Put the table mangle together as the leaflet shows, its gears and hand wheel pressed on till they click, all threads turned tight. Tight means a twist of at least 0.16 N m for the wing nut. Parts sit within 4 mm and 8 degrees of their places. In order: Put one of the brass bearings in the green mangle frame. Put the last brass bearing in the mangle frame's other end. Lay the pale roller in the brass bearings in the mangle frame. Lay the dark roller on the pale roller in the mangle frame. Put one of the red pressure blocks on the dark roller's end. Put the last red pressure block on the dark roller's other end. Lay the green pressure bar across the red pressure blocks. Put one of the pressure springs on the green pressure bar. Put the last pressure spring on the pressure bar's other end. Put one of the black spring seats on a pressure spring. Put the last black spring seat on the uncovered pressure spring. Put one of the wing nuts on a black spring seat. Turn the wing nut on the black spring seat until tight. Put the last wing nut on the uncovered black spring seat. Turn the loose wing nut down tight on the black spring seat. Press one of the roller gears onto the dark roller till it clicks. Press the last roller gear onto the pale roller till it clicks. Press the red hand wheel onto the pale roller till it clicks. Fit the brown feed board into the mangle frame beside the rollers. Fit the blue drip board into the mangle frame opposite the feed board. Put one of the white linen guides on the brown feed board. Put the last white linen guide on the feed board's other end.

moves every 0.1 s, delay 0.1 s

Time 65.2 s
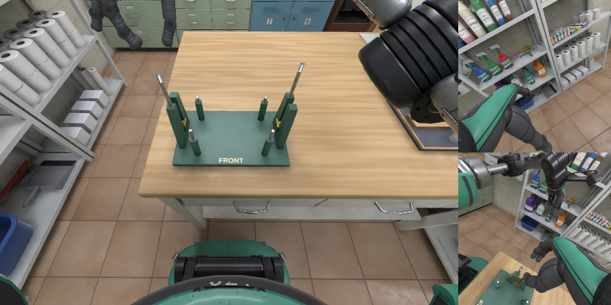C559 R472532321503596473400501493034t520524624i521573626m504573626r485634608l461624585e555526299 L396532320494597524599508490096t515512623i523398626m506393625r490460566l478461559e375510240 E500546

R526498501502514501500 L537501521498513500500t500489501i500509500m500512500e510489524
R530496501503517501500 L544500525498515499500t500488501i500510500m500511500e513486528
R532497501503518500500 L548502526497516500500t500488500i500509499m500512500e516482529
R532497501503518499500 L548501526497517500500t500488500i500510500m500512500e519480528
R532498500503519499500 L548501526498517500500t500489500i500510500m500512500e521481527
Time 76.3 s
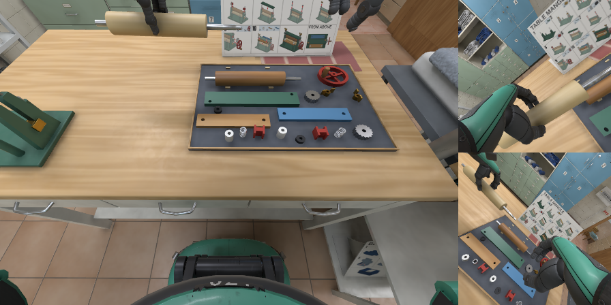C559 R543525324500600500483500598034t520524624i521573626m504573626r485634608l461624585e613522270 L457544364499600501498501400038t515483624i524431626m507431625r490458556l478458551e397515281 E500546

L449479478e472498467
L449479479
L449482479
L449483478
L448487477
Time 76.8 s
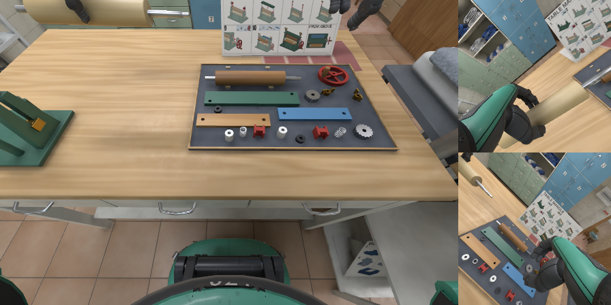C559 R543525324500600500483500598034t520524624i521573626m504573626r485634608l461624585e613522270 L433535354499600501498501400038t515483624i524431626m507431625r490458556l478458551e383515264 E500546

L448489477
L447493478
L447495478
L447497478499499499500
L448498478
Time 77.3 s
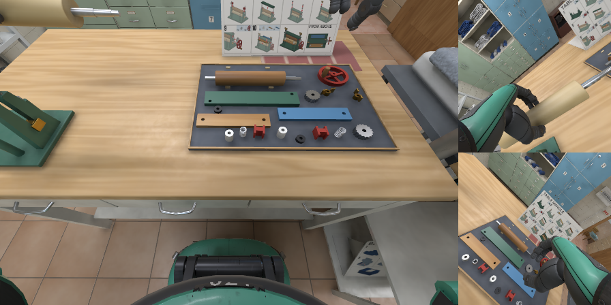C559 R543525324500600500483500598034t520524624i521573626m504573626r485634608l461624585e613522270 L403530341499600501498501400038t515483624i524431626m507431625r490458556l478458551e375520247 E500546

L448499477
L448499477
L447499478
L448500478
L450500479
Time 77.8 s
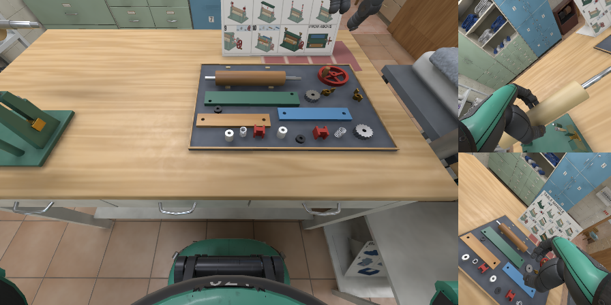C559 R543525324500600500483500598034t520524624i521573626m504573626r485634608l461624585e613522270 L375530330500600500499500400038t515483624i524431626m507431625r490458556l478458551e372523233 E500546

L454500480
L463499484
L473499488
L484498493
hold
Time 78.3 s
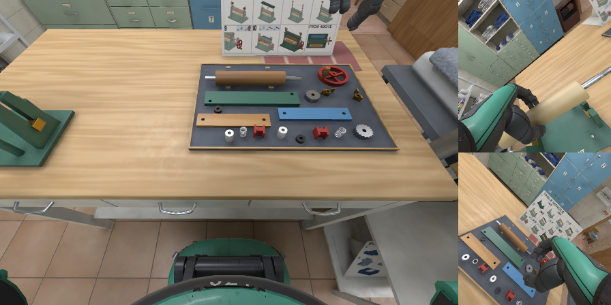C559 R543525324500600500483500598034t520524624i521573626m504573626r485634608l461624585e613522270 L353531321500600500500500400038t515483624i524431626m507431625r490458556l478458551e372524228 E500546

L500498499
hold
hold
hold
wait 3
L497506500500500499500
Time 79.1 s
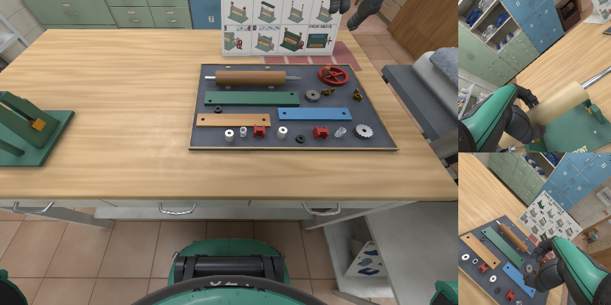C559 R543525324500600500483500598034t520524624i521573626m504573626r485634608l461624585e613522270 L351531320499600500500500400038t515483624i524431626m507431625r490458556l478458551e371524228 E500546

L493514500
L493521500500500499500
L497524500
L500526500
L500526499
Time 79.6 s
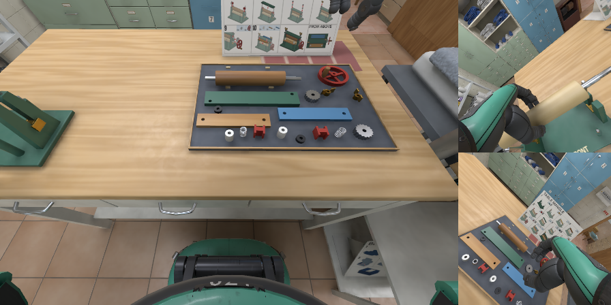C559 R543525324500600500483500598034t520524624i521573626m504573626r485634608l461624585e613522270 L349538320501600500500500400038t515483624i524431626m507431625r490458556l478458551e371525225 E500546

L501526499
L500525500
L501521500
L500515500
L501508500
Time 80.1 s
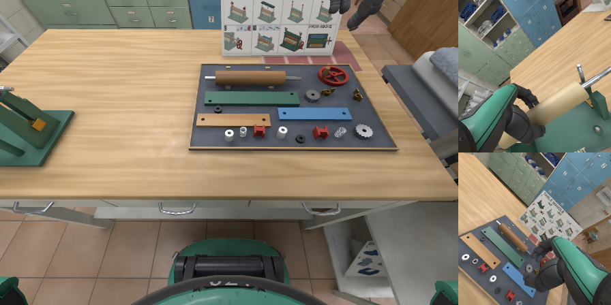C559 R543525324500600500483500598034t520524624i521573626m504573626r485634608l461624585e613522270 L349554320501600500500500400038t515483624i524431626m507431625r490458556l478458551e372526220 E500546

hold
L501498499
hold
L500499499
L500505498500500499500
L500513498
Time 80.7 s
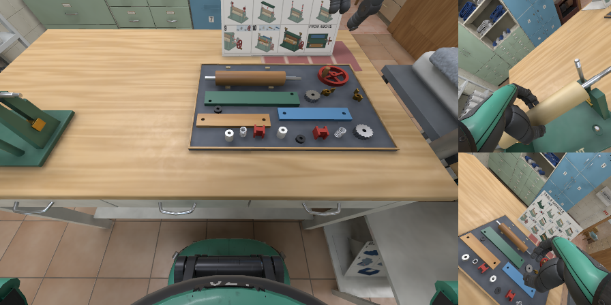C559 R543525324500600500483500598034t520524624i521573626m504573626r485634608l461624585e613522270 L349556320501600500499500400038t515483624i524431626m507431625r490458556l478458551e372526219 E500546

L500517498
L500518499
L500517500
L500516500
L500514499
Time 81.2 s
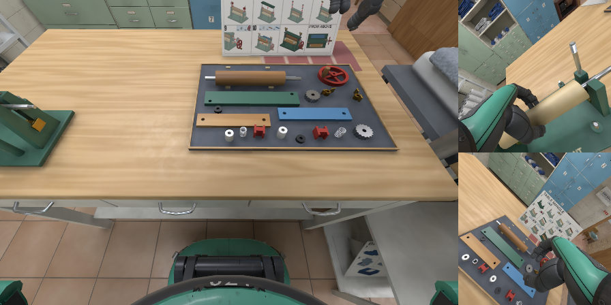C559 R543525324500600500483500598034t520524624i521573626m504573626r485634608l461624585e613522270 L348566320501600500500500400038t515483624i524431626m507431625r490458556l478458551e372526217 E500546

L500510499
L501508500e500504499
L501508500
L500507500
L500507499
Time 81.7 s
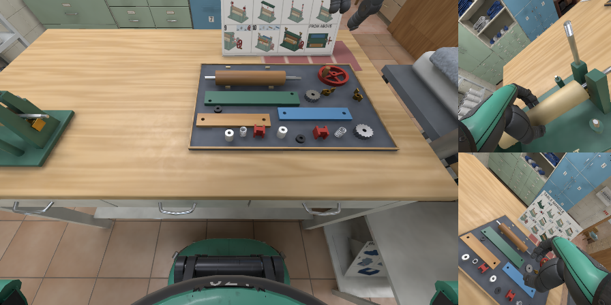C559 R543525324500600500483500598034t520524624i521573626m504573626r485634608l461624585e613522270 L348572320501600500499500400038t515483624i524431626m507431625r490458556l478458551e372527216 E500546

hold
hold
L500498500
hold
L501500500t503471493i498516496m499513496r500499500
Lt501490499i499505499m500505499
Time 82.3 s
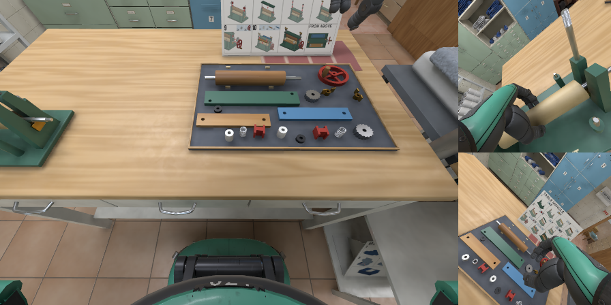C559 R543525324500600500483500598034t520524624i521573626m504573626r485634608l461624585e613522270 L348575320501600500499500400038t515483624i524431626m507431625r490458556l478458551e372527216 E500546

Lt500501500i500499500m500499500r500501500
L500498499t500501500i500499500r500501500
Lt500501500i500498500m500498500
Lt500501500i500498500m500498500
Lt500504500i500493500m500494500r500500501l500501501
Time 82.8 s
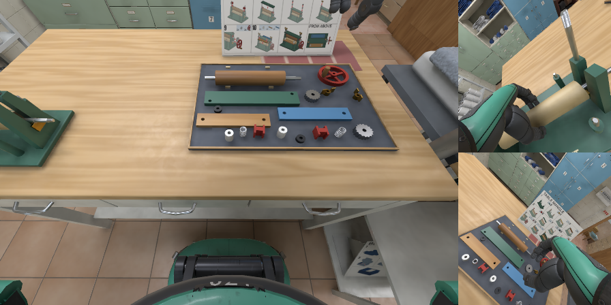C559 R543525324500600500483500598034t520524624i521573626m504573626r485634608l461624585e613522270 L348575320501600500499500400042t515486624i523429626m506429625r490458556l478458551e372527216 E500546

Lt500503500i500493500m500493500r500502503
Lt501500500r500501506l500501504
Lt500497500r500501504l501503505
L500497500r500500503l501502506
L500485500r500500502
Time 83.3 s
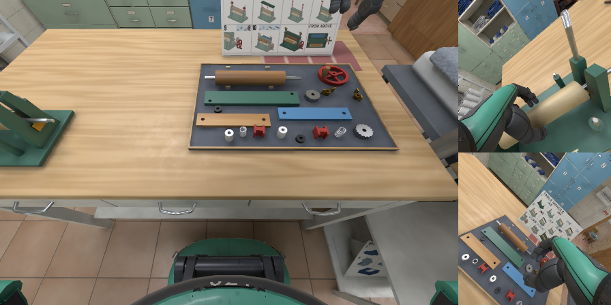C559 R543525324500600500483500598034t520524624i521573626m504573626r485634608l461624585e613522270 L348575320501600500499500400052t515488625i523421626m507421625r490460561l478460554e372527216 E500546

L500471500r500500502l500499503
L500458499t500499500r500500502l501500502
L501451499r500500502
L501448499r500500502
L500448499r500500502
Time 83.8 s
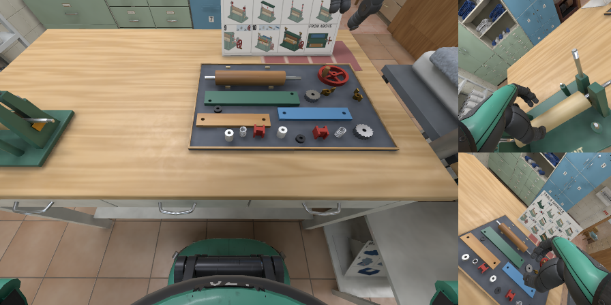C559 R543525324500600500483500598034t520524624i521573626m504573626r485634608l461624585e613522270 L348558320501600500500500400050t515486625i523421626m507421625r490460564l479461559e372526218 E500546

L500450499
L500454499
L500463500
L500474500
L500487500
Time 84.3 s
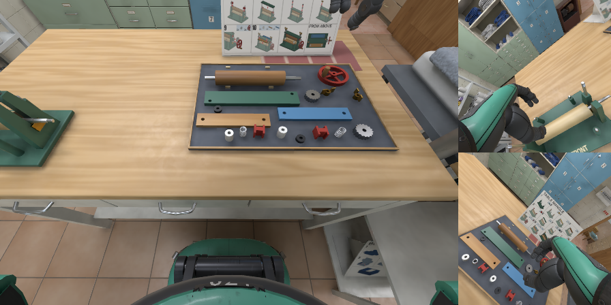C559 R543525324500600500483500598034t520524624i521573626m504573626r485634608l461624585e613522270 L348534320502600500500500400049t515485625i523421626m507421625r490460566l479461560e371524226 E500546

L500495499
hold
hold
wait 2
L500500501
hold
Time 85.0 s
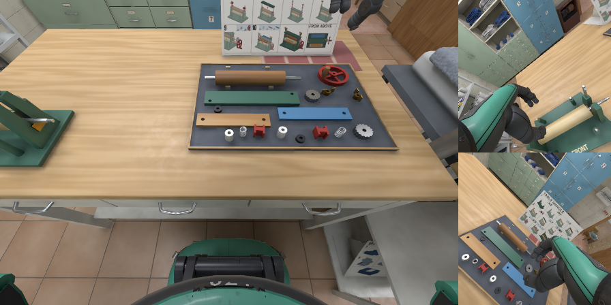C559 R543525324500600500483500598034t520524624i521573626m504573626r485634608l461624585e613522270 L348531319501600500500500400049t515485625i523421626m507421625r490460566l479461560e371524228 E500546

hold
hold
R512500496500502500500 L513500504501500500500t500502500i500498500m500498500
R524500492500504500500 L528501508
R533499488500505500500 L543502511501500501500
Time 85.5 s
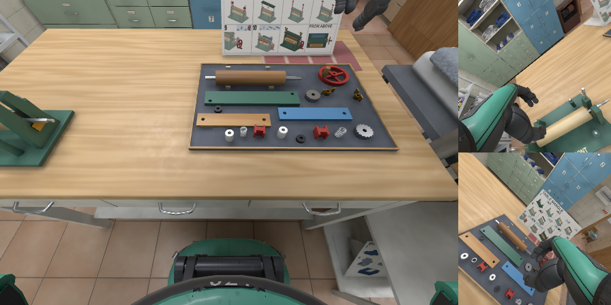C559 R546525323500600500485500599034t520524624i521573626m504573626r485634608l461624585e614522269 L352531321502600501500501400051t515486625i523420626m507420625r490460566l479461560e372524228 E500546

R534499487500505500500 L551503513502500501500
R529500490500505500500 L555504515502500500500
R521500493 L554504516502500500500
R510500497500502500500 L554505516502500500500
R503499499 L554505516502500500500
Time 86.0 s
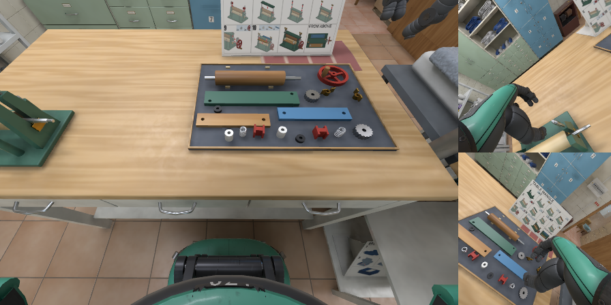C559 R560525318500600500492500600034t520524624i521573626m504573626r485634608l461624585e622523255 L379533329500600504500504400053t515487625i524419626m507419625r490460566l479461560e371524228 E500546

L555506516502500500500
L554508515502501500500
R500500500 L553510515503501500500
L553512515e503498523
L553514515502500500500e505496527
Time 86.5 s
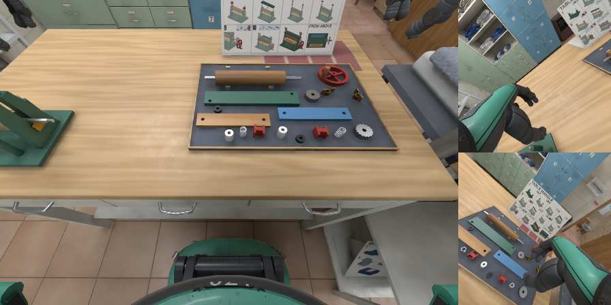C559 R560525317500600500493500600034t520524624i521573626m504573626r485634608l461624585e622523255 L404537336500600507499507400053t515487625i524419626m507419625r490460566l479461560e372524237 E500546

L553514516502500500500e507496531
L553516516502500500500e509499533
L553516516503500500500e513499536
L553515515
L552515514502500500500
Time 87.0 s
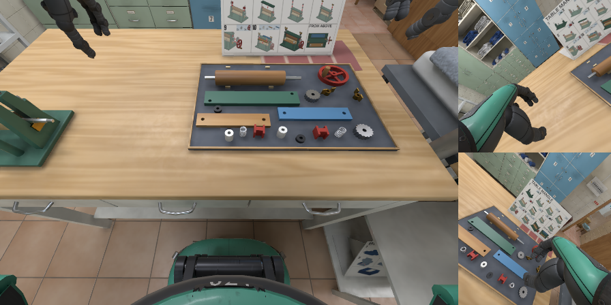C559 R560525317500600500493500600034t520524624i521573626m504573626r485634608l461624585e622523254 L436546345500599511499511401053t515487625i524419626m507419625r490460566l479461560e377522254 E500546

L552515515503500500500
L552516515
L553517515502500500500e528501537
L553516516503500500500e532500536
L553515515e535502534
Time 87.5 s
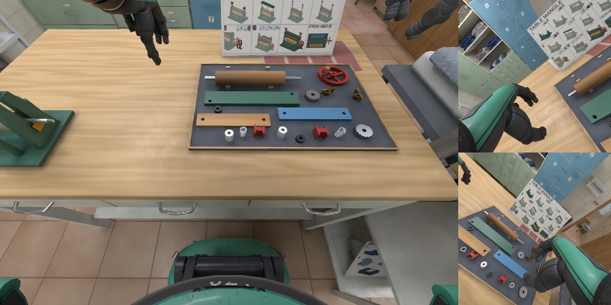C559 R560525318500600500493500600034t520524624i521573626m504573626r485634608l461624585e622523255 L463554353500599514498514401053t515487625i524419626m507419625r490460566l479461560e390523275 E500546

L552516515502501500500e538505532
L552515515503501500500e540505529
L552516515503500500500e543505527
L553515515503500500500e545505524
L552516515503500500500e547506520
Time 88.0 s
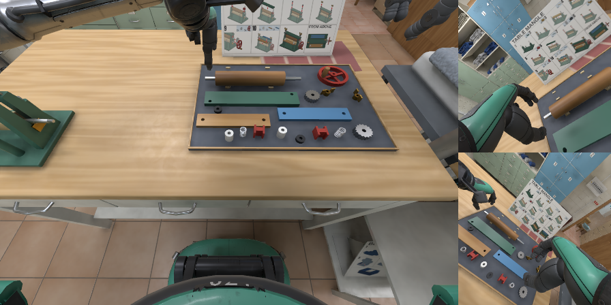C559 R560525318500600500493500600034t520524624i521573626m504573626r485634608l461624585e622523254 L491563361499598518498518402053t515487625i524419626m507419625r490460566l479461560e411525291 E500546

L549514514e546506516
L544513513502500500500e542506511
L533511510502500500500e533506507
L523506508e524503504
L511503504
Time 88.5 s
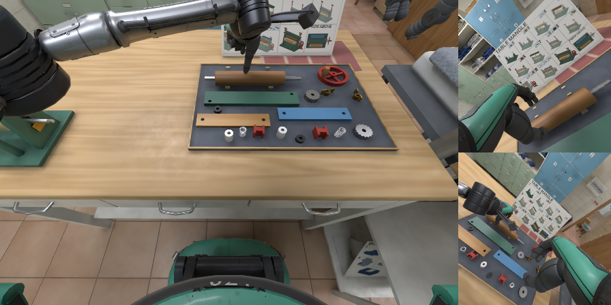C559 R560525318500600500493500600034t520524624i521573626m504573626r485634608l461624585e622523255 L514570368499598521498521402053t515487625i524419626m507419625r490460566l479461560e433528299 E500546

hold
hold
hold
hold
hold
L502511504
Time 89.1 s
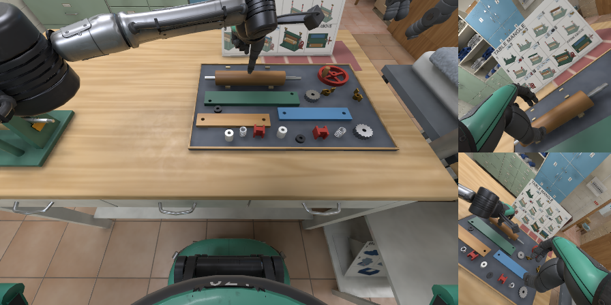C559 R560525318500600500493500600034t520524624i521573626m504573626r485634608l461624585e622523255 L515570368499598521498521402053t515487625i524419626m507419625r490460566l479461560e436528299 E500546

L503523508501500500500
L503528507
L501525503
L500522500
L500519500
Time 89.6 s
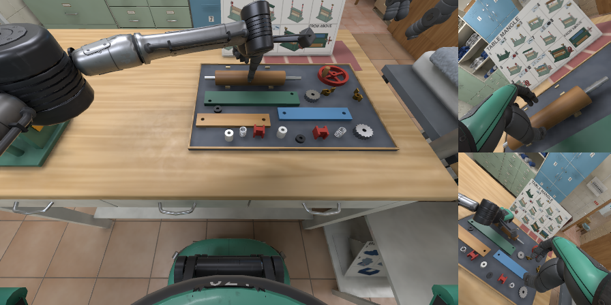C559 R560525317500600500493500600034t520524624i521573626m504573626r485634608l461624585e622523254 L516580371499598522498522402053t515487625i524419626m507419625r490460566l479461560e439533299 E500546

L500511500
hold
hold
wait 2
Lt500497500i500503500m500503500
Lt500494500i500505500m500505500
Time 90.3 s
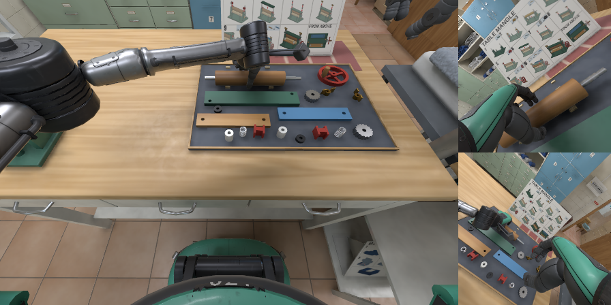C559 R560525318500600500493500600034t520524624i521573626m504573626r485634608l461624585e622523255 L516586371499597522498522403053t515487625i524419626m507419625r490460566l479461560e439536299 E500546

Li500506500m500505500
Lt500495500i500506500m500505500
L500500500t500501500i500507500m500505500
Li500507500m500505500
Li500502500m500505500
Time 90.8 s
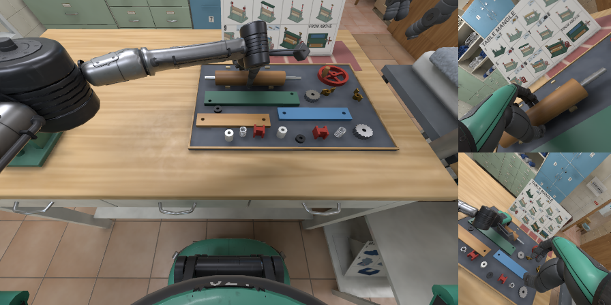C559 R560525318500600500493500600034t520524624i521573626m504573626r485634608l461624585e622523255 L516586371499597522498522403042t515484625i524427626m507427626r490460566l479461560e439536299 E500546

Lt501493499i500505499m500503499
Lt502477496i499511497m499508497r500499498l500500498
Lt503464490i498518495m499513495r500500497l500500497
L500497499t503461488i498520494m499516494l501500497e499495500
L500487499t504461487i498521493m500517493r500500497l501499497e499491501
L500474500r500500497e498487501
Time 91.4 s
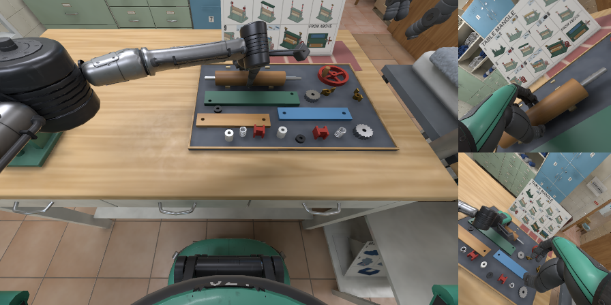C559 R560525318500600500493500600034t520524624i521573626m504573626r485634608l461624585e622523254 L516586371499598522498522402038t515482624i524430626m506429625r490460563l479461557e439536299 E500546

L498461499l500500498e494483500
L492452496r500500497l500500498e490479500
L477456491499500500500e476481497
L462466488498500500500m498517494r500499497l500499498e462486493
L452473486498500500500e455489489
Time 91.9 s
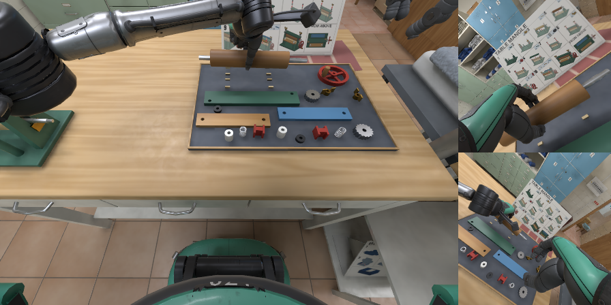C559 R560525317500600500493500600034t520524624i521573626m504573626r485634608l461624585e622523254 L512568369499598522498522403038t515482624i525430626m508430625r490460559l479460554e433527299 E500546

L449475485498500500500e453491485
L448476484497500500500r500499498l500499498e453492481
L449477484e457492479
L449477484498500500500e458494476
L449477484497500500500t505462487r499498499l500499500e461494474
